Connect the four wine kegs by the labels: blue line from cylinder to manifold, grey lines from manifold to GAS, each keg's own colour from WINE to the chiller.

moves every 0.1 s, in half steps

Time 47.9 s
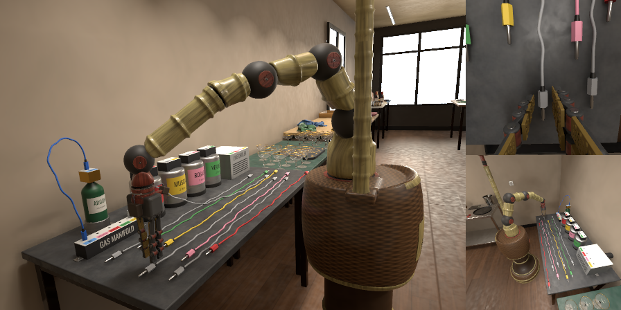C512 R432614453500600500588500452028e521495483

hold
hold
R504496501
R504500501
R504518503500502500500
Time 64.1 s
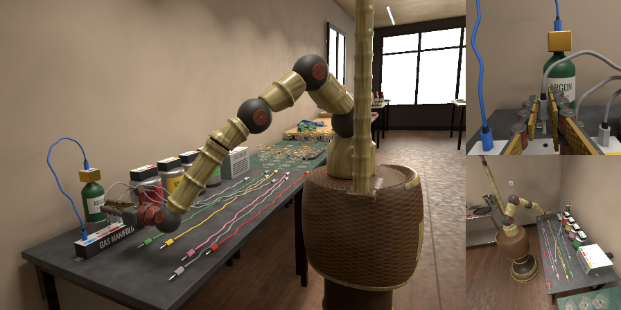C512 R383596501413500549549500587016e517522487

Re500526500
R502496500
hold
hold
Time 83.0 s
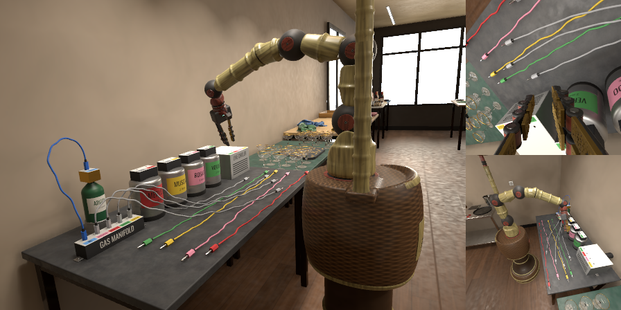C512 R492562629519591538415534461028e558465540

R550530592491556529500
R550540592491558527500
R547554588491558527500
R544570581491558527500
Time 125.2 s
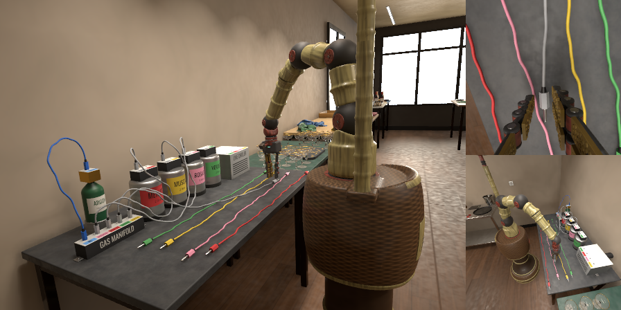C512 R545615642505600495425507565028e573471575

R494528501482498478500
R498526502489500484500
R500518498495500493500
R501510496
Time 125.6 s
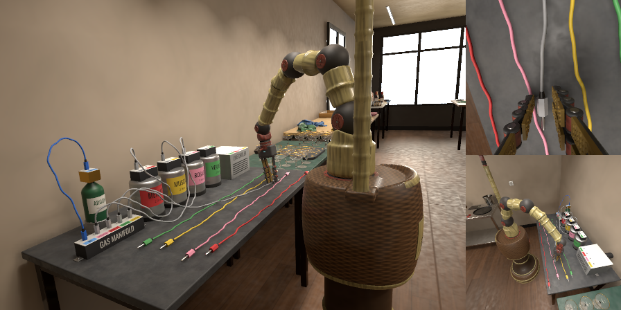C512 R545621643514598487425519564028e567479582

R495502503500500500500
R486498510
R479498515
R481500513502500502497
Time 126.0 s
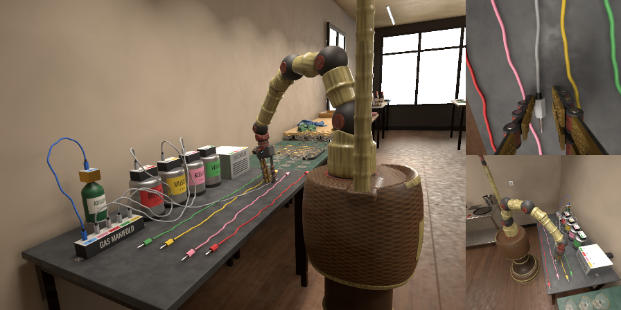C512 R541621645515598487425519564028e565482584

R490500508507500507500
R500500498512500514500
R505502493517500519500
R505502495518500522472
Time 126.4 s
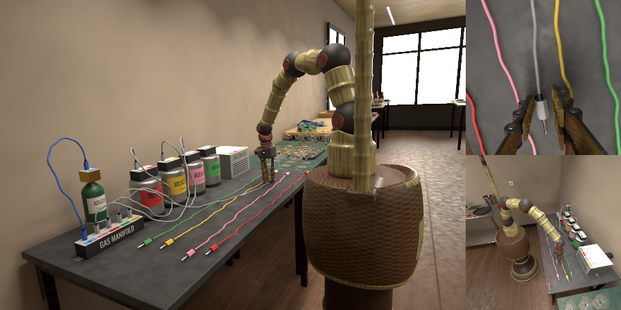C512 R541622645504600496424506565024e568479581

R505500497514500515500
R502498498
hold
hold
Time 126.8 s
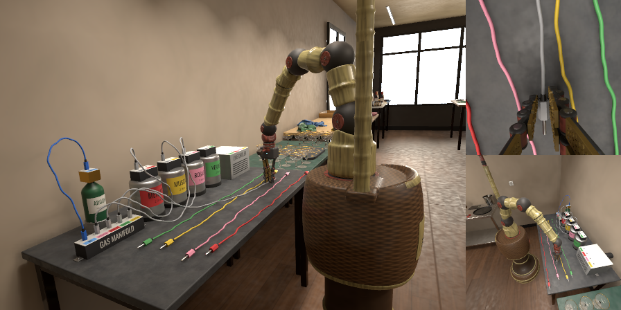C512 R541623645500600500424500565016e570477579

hold
hold
hold
hold
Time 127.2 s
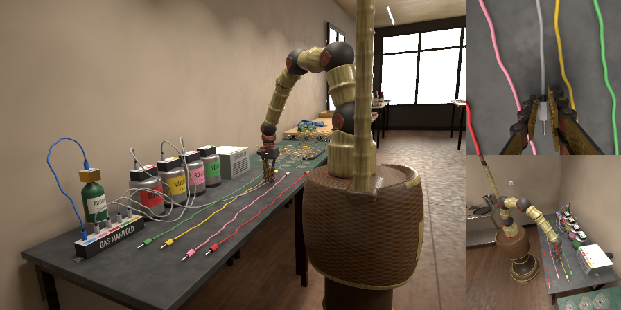C512 R541623645500600500424500565016e570477579

hold
R503470496499502504500e510490492
R501438492498506512500e520470477
R492402490493516525500e538452470
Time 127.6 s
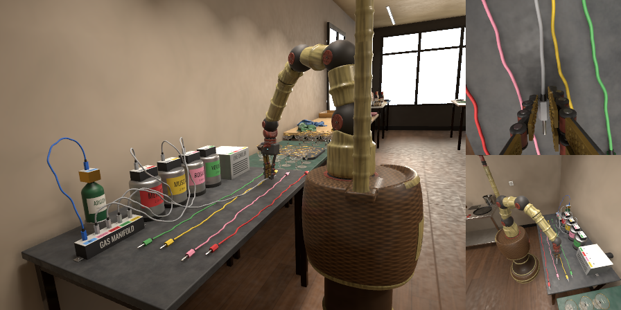C512 R541615644494600499426496567016e573473576

R476384487489524541500e546450470
R453378491485528548500
R432386492484528552500
R414396495484530552500
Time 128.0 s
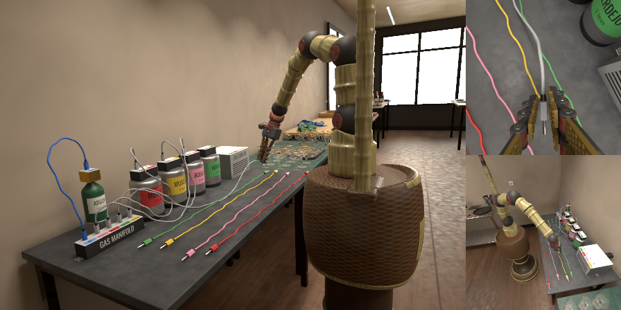C512 R530591643460592495446481582016e582463568

R403402495484530554500
R399404494486530554500
R399404494486530554500
R399404494486530554500
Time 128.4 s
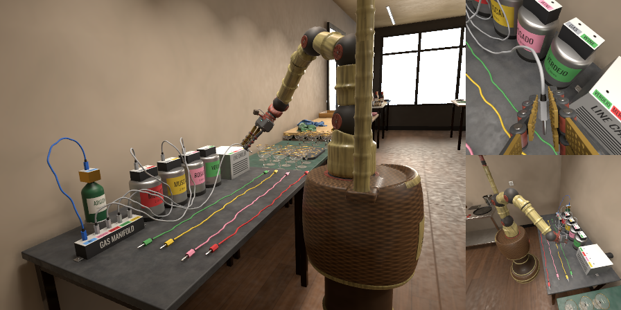C512 R509571642429570499474475593016e583460563

R399404496486530554500
R399404496486530554500
R399406496486530554500
R394414501486530554500
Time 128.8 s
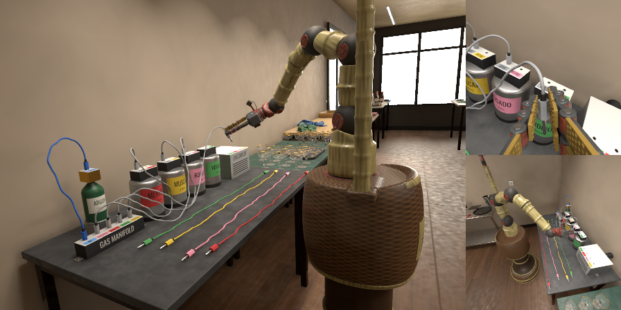C512 R487552642409539512504480598016e582460557

R389428508488530555500
R383454519486530554500
R383482530486530552500
R399516530491524539500
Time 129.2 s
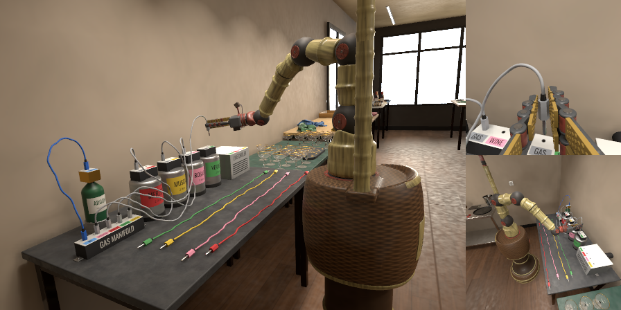C512 R462545648405507529529496596016e572470559

R423540523493516525500
R457546511
R486544501
R501534496
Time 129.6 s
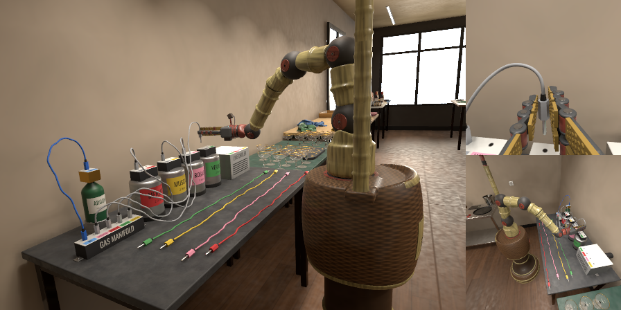C512 R454554651406500534534500594016e563481564

R501524494
R501512496
R498502498
Re500518500
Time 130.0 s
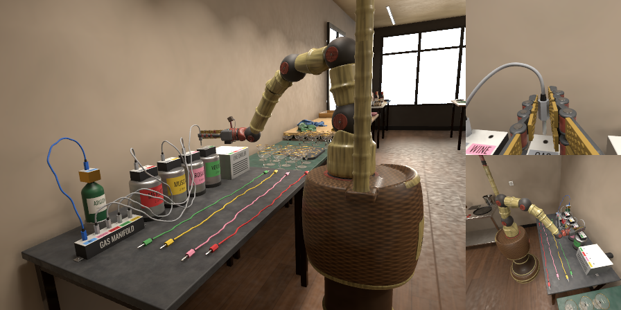C512 R454557650406500534534500594016e562483565

hold
hold
hold
hold
R504506499
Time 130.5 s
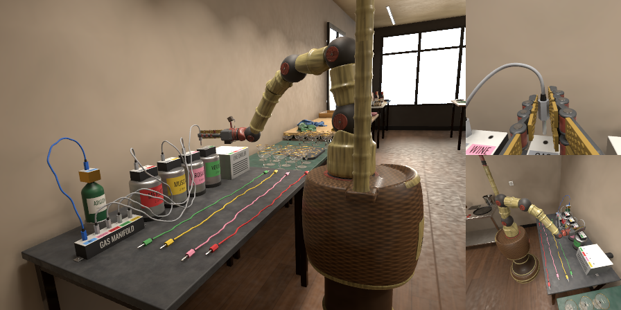C512 R454557650406500534534500594016e563484565

R506514499
R504520499500500502500
R500518498
R501516496
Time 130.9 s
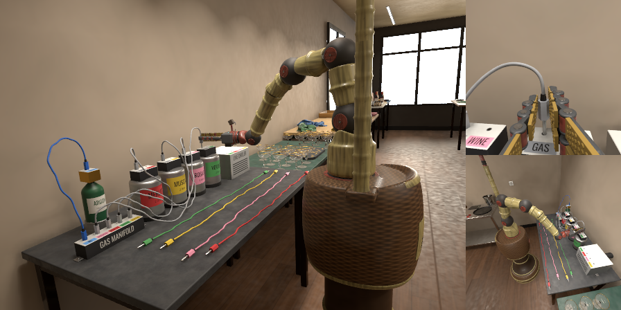C512 R455562651406500533533501594016e562487566

R503518496
R503520496
R501524496500500498500
R501534496499500496500
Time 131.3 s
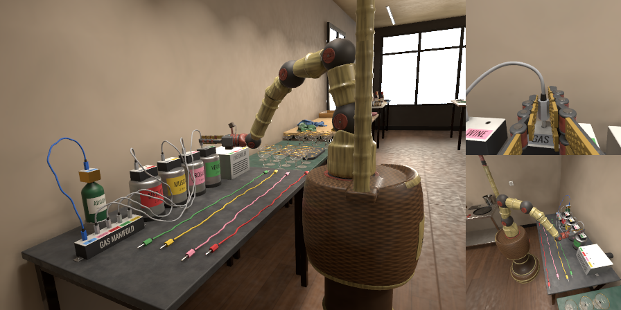C512 R455565651406499534534500594016e561490568

R503540494495500493500
R503550494494502491500
R503562492492502488500
R503564492490500488500
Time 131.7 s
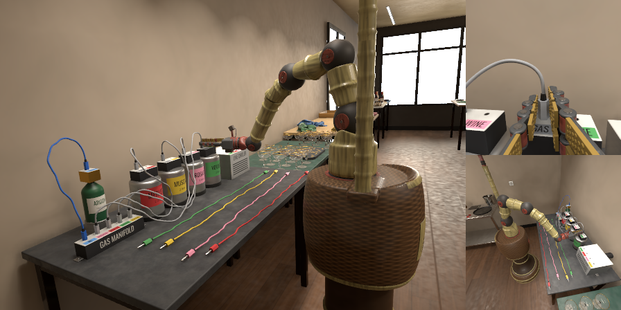C512 R455569650406499534534499594016e560492569

R503560492490500486500
R503562492490500486500
R503558492
R503536494493500493500
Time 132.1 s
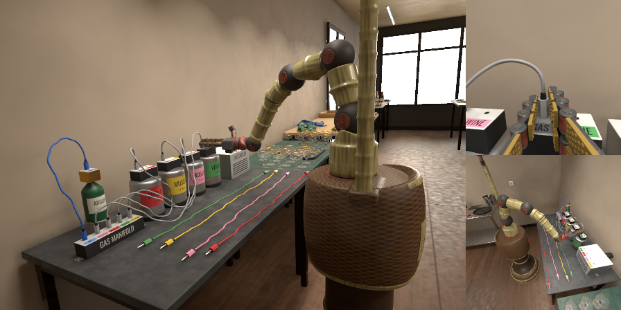C512 R455569650406500534534499594016e559493569

R503516496495500495500
R501504496496500497500
R500494498498500500510
R500492498498500500508
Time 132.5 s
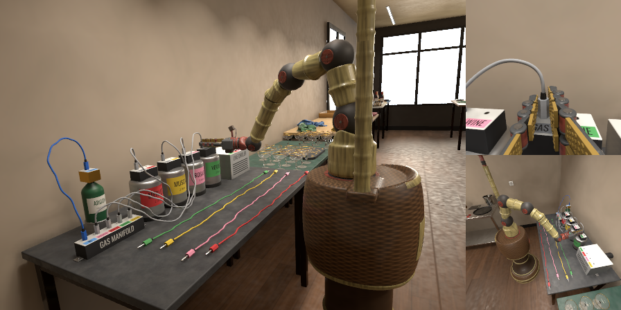C512 R455569650406500534534500594016e560492569

Re503508496
hold
hold
hold
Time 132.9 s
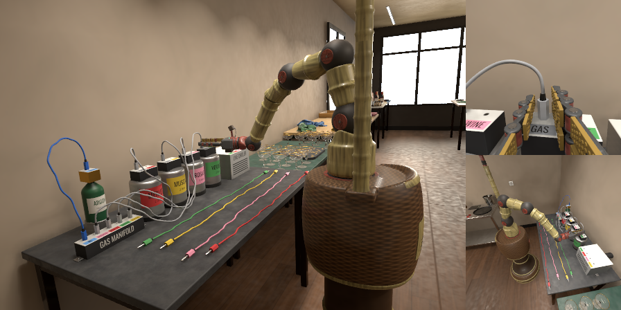C512 R454569651406500534534500594024e560491568

hold
hold
hold
R527486487
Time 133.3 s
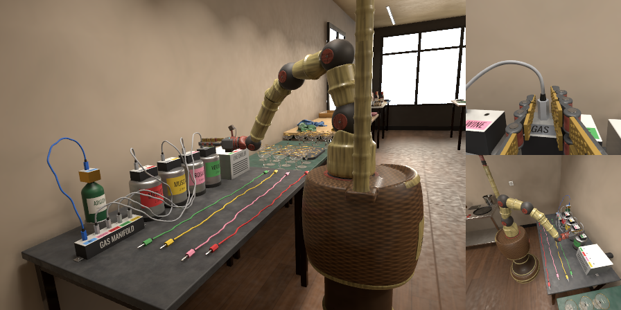C512 R455568650406500534534500594024e561491568

R557476476
R589460467502498500500
R606456462503496494504
R614462464508484477500
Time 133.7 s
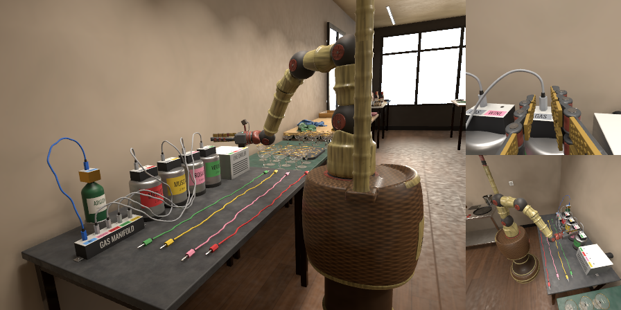C512 R475561644405503532532498595024e571481562

R615472470516470458500e574430475
R619494491517464448500
R621514508518464444500
R617538525516464444500
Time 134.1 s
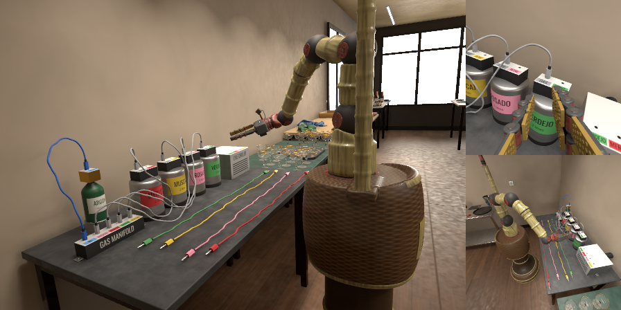C512 R500562642407535511504479598028e585468559

R611550540518464444500
R605560549518464444500
R598560556518466444500
R588560565518466444500
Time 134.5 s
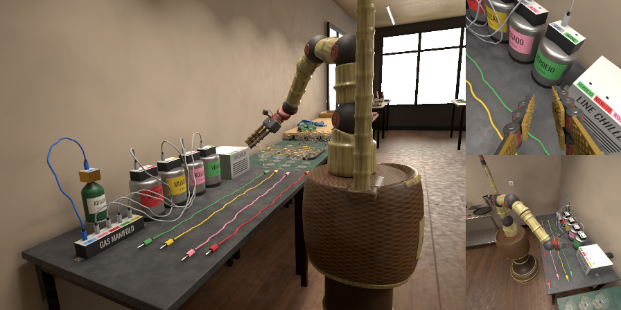C512 R521575653427568496469472591028e588467570

R578562575518466444500
R564566587521466443500e472548574
R552568595521466443500e460562574
R539568599520466445500
